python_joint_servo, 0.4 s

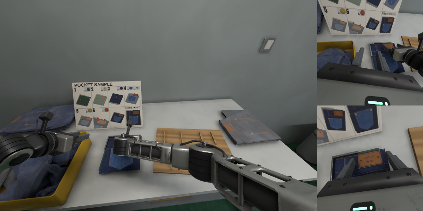R joints 53 -6 -81 57 3 -66 -98, 583 58 845, 74 -6 -67, -8 -100 0, 90. L joints 34 65 -47 116 44 -41 -151, 516 243 978, 73 -31 -61, -39 -92 -1, 36. Torso joints 470. Base. Camera 127 -15 1361, 81 -15 -57, -18 -98 0
right.servo_j([0.918, -0.098, -1.413, 0.991, 0.061, -1.159, -1.707])
right.gripper.move(0.090)
left.servo_j([0.586, 1.135, -0.819, 2.018, 0.764, -0.724, -2.629])
left.gripper.move(0.036)
torso.move(0.470)
base.move(0.000, 0.000, 0.000)

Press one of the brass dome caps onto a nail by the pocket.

right.servo_j([0.876, 0.203, -1.393, 1.458, 0.071, -1.346, -1.696])
left.servo_j([0.613, 1.170, -0.813, 2.006, 0.835, -0.716, -2.665])
